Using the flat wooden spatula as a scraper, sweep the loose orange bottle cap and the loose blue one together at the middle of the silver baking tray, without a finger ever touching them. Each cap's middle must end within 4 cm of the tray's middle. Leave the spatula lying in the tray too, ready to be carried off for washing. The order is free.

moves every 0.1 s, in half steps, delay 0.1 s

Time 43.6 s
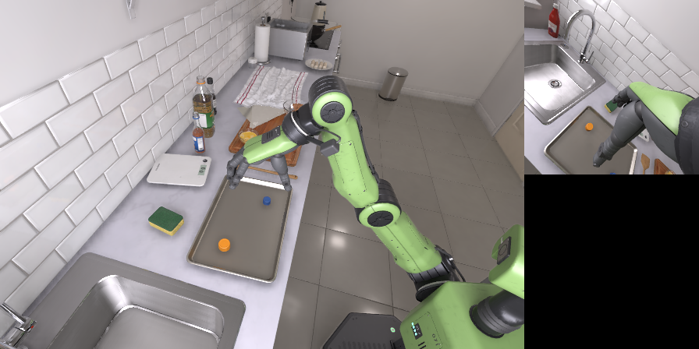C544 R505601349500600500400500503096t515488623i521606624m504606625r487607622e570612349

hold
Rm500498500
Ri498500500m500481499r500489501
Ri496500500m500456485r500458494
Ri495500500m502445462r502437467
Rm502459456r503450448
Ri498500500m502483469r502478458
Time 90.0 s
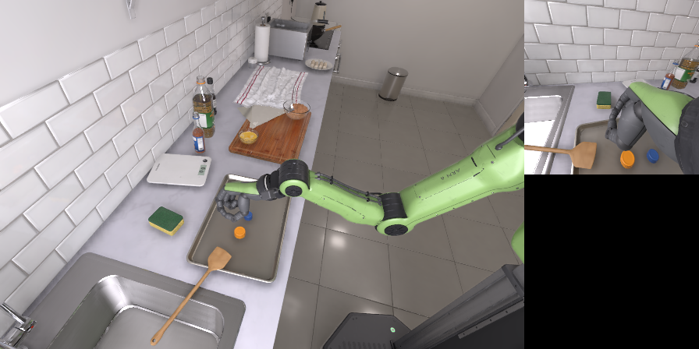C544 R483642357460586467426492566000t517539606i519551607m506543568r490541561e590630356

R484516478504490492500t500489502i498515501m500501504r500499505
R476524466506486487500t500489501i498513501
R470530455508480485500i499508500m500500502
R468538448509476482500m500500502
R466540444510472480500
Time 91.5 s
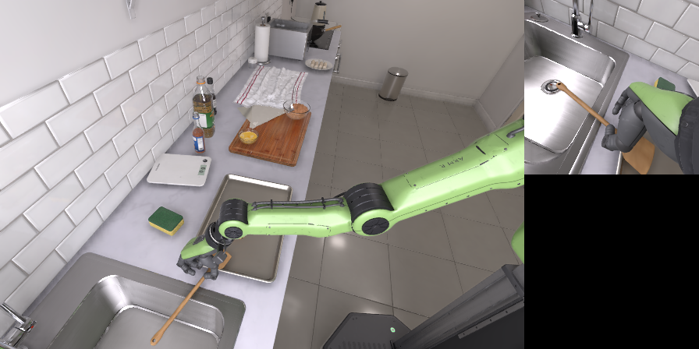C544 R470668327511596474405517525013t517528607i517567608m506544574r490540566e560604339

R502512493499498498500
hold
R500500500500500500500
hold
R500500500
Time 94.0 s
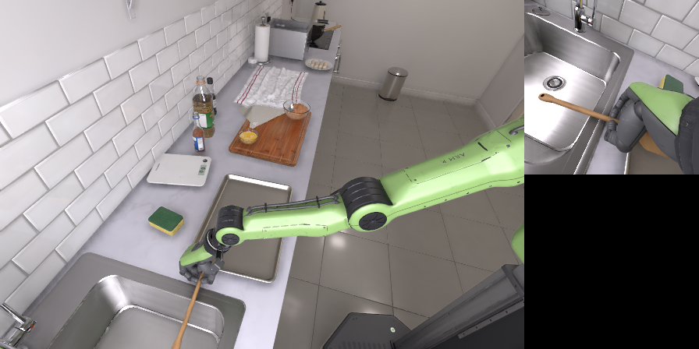C544 R470671326511596473405518525000t517536606i519555608m506544569r490540561e559602339

R503480516492518509500
R508484523489524512500t502514492m500500497r500501497
R513486527486528515500
R518488530484530516500i503486490m500500497
R520490527484528516500m500501498r500501499
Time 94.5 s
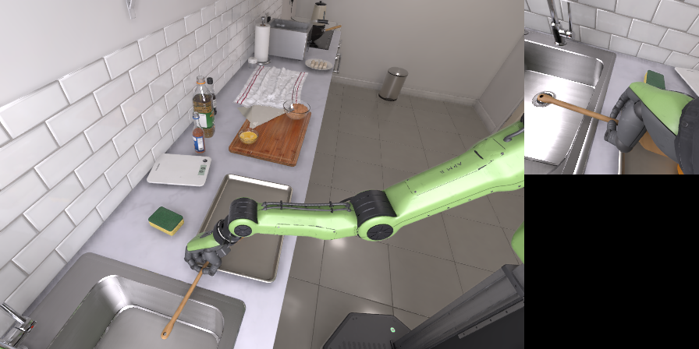C544 R471666332494593463411512544000t517536606i519555608m506544565r490541557e571617342

R517490524487524513500
R514494516491518510500
R510496509494512506500
R506500504
hold
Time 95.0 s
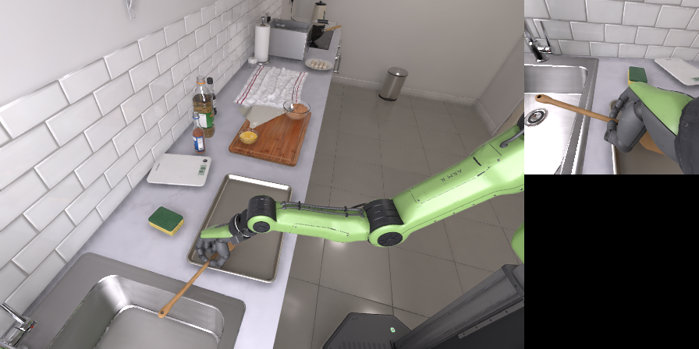C544 R474664336481588457417509555000t517536606i519555608m506545563r490542556e578623343

R500500500500500500500
hold
Rt502513493m500500499r500501499
R500502500499500503500t502511494i503488491
R500506500498502507500t501510495i502489492
R501512502497504509500t501509496
R499516503496506514500t501508496i502490493
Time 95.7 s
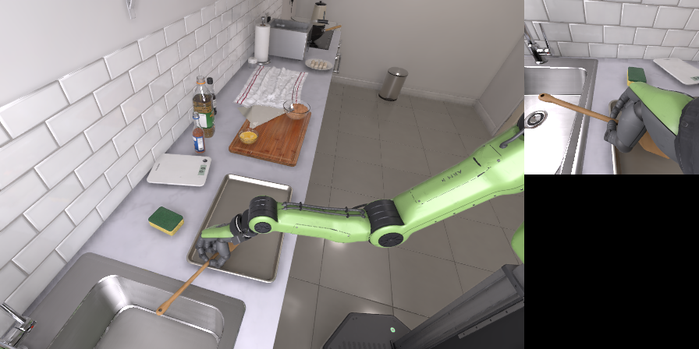C544 R474665336478587457418507556000t517536606i519555608m506545562r490543555e580624344

R503516508496506514500
R506516511496506514500t501508496
R508510516499504511500i498491494
R511508520501502504500t503508496
R510504522504502501500
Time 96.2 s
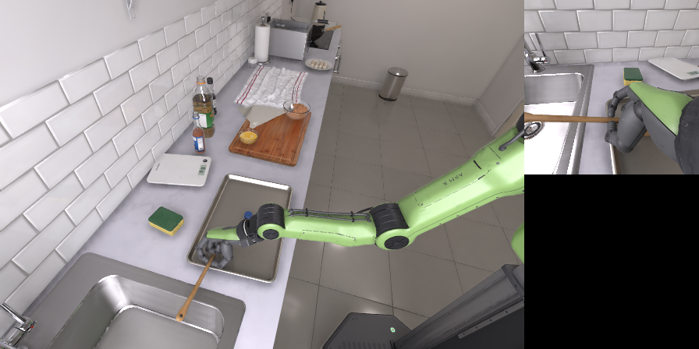C544 R474668338467584456420500560000t516535606i524554608m506545562r490543555e584627345

R510504522
R510504522504502499500
R510502522
R508502523502502499500
R507502521502504499500
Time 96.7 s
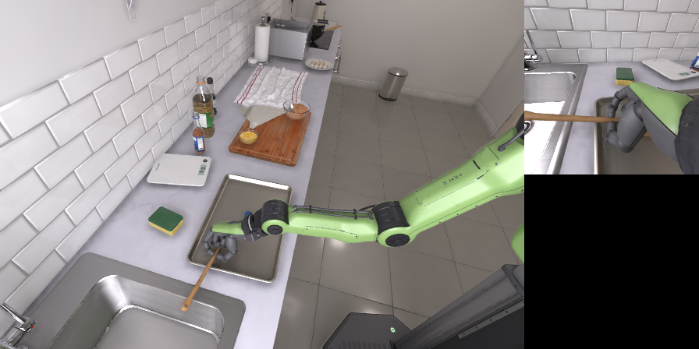C544 R477669345467585460421498561000t516535606i523554608m506545562r490543555e587629348

R506502519
R508502516501502497500t505508496
R504502513501502497500
R503500508
hold
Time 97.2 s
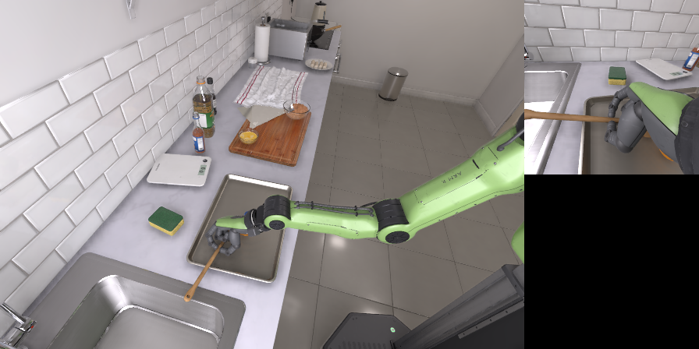C544 R478670349467586462422499563000t517535606i523554608m506545562r490543555e588629350

hold
hold
hold
hold
R499498496
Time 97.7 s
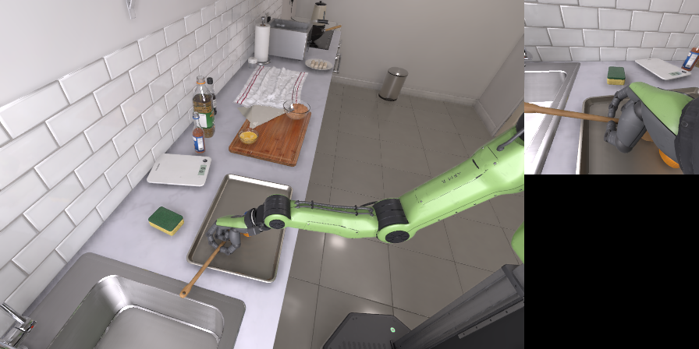C544 R478670349467586462422499563000t518535606i523554608m506545562r490543555e588629350

R497496492
R494494487498498501500
R494492481
R494492475497496499500
R498492469497496497500
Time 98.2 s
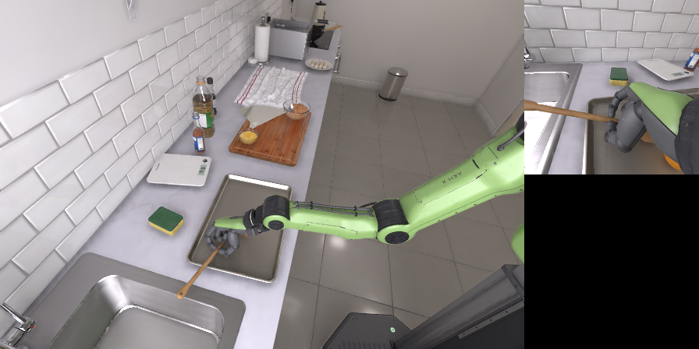C544 R478669347468586461422499562000t518535607i523554608m506545562r490543555e587629349

R504492467498494494500
R512494466500494494500
R521498470499492492500
R529504473501492491500
R533506480501494491500
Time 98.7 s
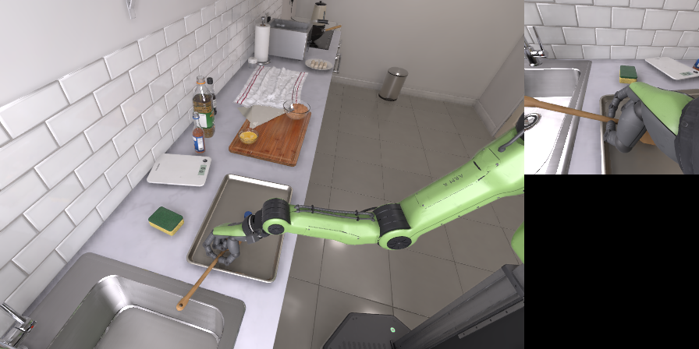C544 R480667339475587458418504558000t518535607i523554608m506545562r490543555e588630344

R535508484501494491500
R530508490501494491500
R525506492501496491500
R517502494
R511502496501498497500
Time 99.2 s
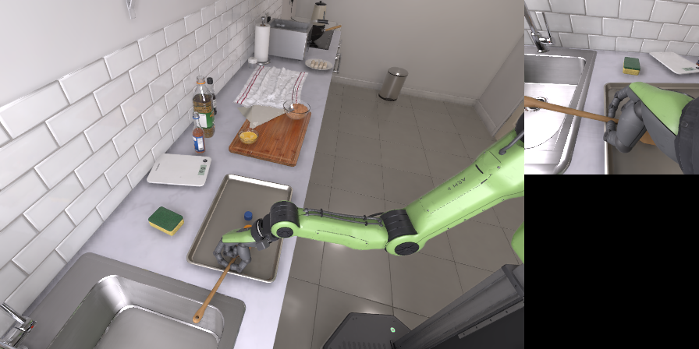C544 R488669336483589458417510554000t518535607i523554608m506545562r490543555e592632343

R506502498
hold
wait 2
R500500500
R501500502502498499500
R504500507504496501500
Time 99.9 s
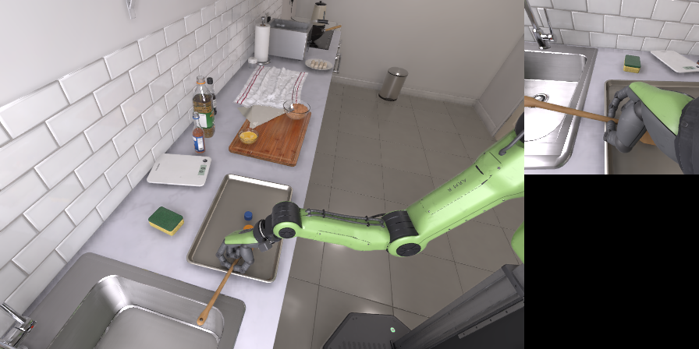C544 R489670336484590458416510554000t518535607i523554608m506545562r490543555e592632343

R506500511506496500500
R505502515506496500500
R504500518506498500500
R503502520
R501502521504500499500
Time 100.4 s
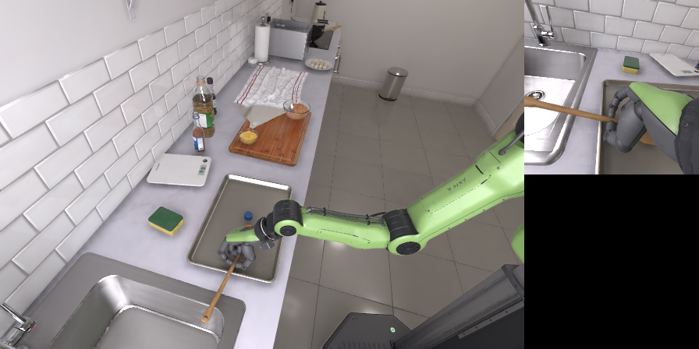C544 R490670339485591462415507551000t518535607i523554608m506545562r490543555e593632344

R499502522504502499500
R499500522504502499500
R498500520501504497500
R499500517
R499500511
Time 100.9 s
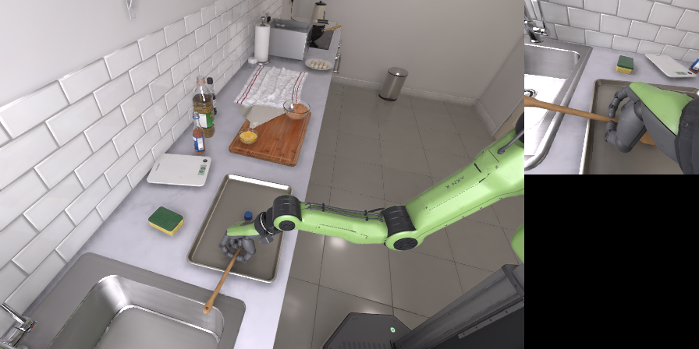C544 R490670344486593465416507553000t518535607i523554608m506545562r490543555e592632347

R500502506500502500500
R499500503
R500500500500500500500
R500498500
hold
hold
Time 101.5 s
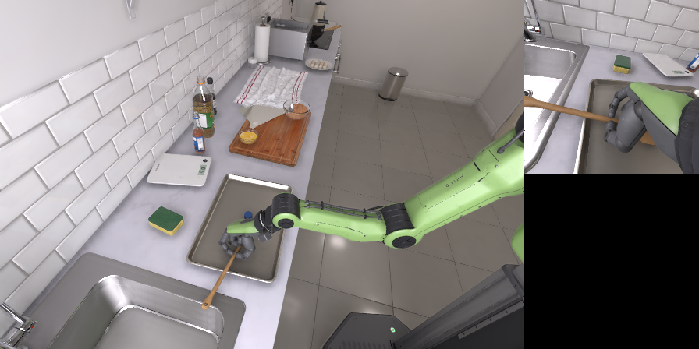C544 R490670346486593466416507554000t518535607i523554608m506545562r490543555e592632348

R500500500
R499498498
R501496496
R500490494
R502482493497500499500
R501468502497504499500
R501452516499508496500
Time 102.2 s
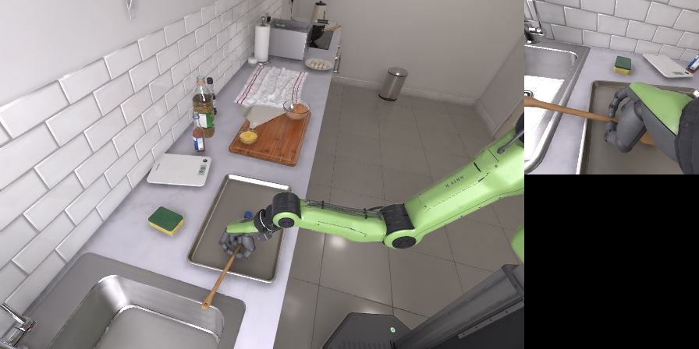C544 R490668345486593465416508554000t518535607i523554608m506545562r490543555e592632348

R507446540498514494500
R515446564499522496500
R522456583502528499500
R526472595503530501500
R529488598503530501500
